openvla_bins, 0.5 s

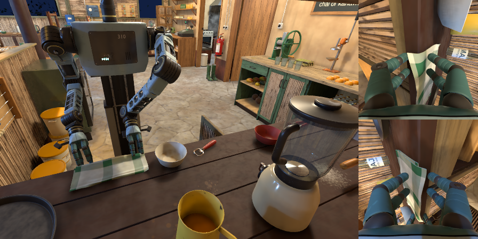R -388 178 738, 45 82 -35, -21 48 85, 36, tips 19 -26 131, 19 26 131, -19 27 131, -19 -26 131. L -187 155 803, 30 86 -41, 21 -48 -85, 35, tips 19 26 131, 19 -26 131, -19 -26 131, -19 26 131. Camera 1400, 2 -87 -50

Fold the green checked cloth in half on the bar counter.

128 128 128 128 128 128 83 128 128 128 128 128 128 128 128 128 128 128 128 127 119 127 128 128 128 82 128 128 128 128 128 128 128 128 128 128 128 128
